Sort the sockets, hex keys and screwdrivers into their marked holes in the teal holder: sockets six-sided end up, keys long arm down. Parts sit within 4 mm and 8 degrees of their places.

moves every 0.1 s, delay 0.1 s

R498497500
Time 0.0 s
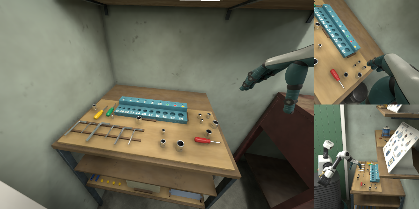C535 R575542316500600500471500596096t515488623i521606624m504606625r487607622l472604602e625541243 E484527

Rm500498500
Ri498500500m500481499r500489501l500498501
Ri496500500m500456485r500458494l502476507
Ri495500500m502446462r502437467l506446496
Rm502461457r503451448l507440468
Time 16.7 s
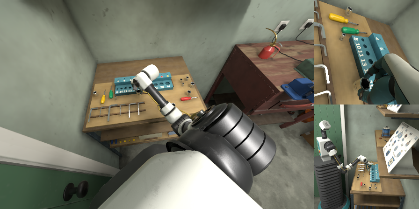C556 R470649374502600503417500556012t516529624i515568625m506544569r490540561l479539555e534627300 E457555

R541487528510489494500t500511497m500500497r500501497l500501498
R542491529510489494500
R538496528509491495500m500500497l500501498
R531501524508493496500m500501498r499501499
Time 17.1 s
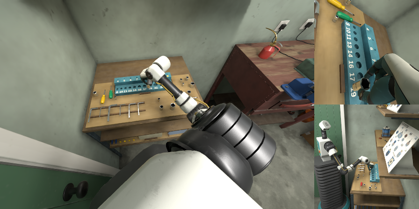C556 R486643386508598518409500543012t515529624i515568625m506544565r491541557l479540553e552618309 E457555

R521506518505495497500
R510510509503497499500
R502508503m500501499r500502499l500501499
hold
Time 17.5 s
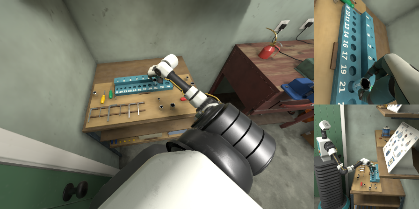C556 R496646395510596526406500535013t515529624i515568625m506545563r490541557l478541551e560612312 E457555

hold
hold
R500500498
R500502497
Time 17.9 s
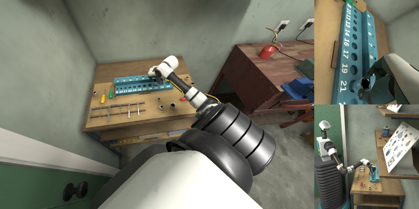C556 R496647395510596526406500535013t515529624i515568625m506545562r490543556l478542551e560613312 E457555

R499502496
R498502496
R498501495
R498500495499500500500
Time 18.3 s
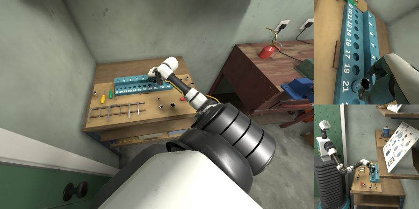C556 R496649394510596526406500535013t515529624i515568625m506545562r490543556l478542550e560614311 E457555

R500500500493500502500
R502500505486500505500
R503501509483500507500
R503503508483500507500
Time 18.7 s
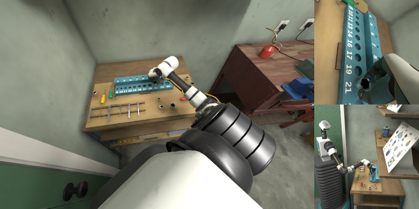C556 R496650394507598516406500535013t515529624i515568625m506545562r490543556l478542550e559612314 E457555

R502503505489500504500
R500502501
hold
R500499498
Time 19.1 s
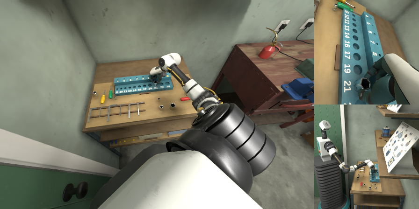C556 R497652396501600500406501535013t515529624i515568625m506545562r490543556l478542550e555609318 E457555

hold
hold
hold
hold
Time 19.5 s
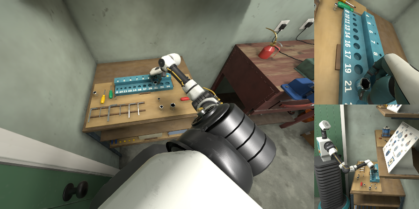C556 R497652396501600500406501535013t515529624i515568625m506545562r490543556l478542550e555609318 E457555

Rt500506499i501494499
Rt499500500i500499500
Rt500498500i500502500
Rt500496500i500504500
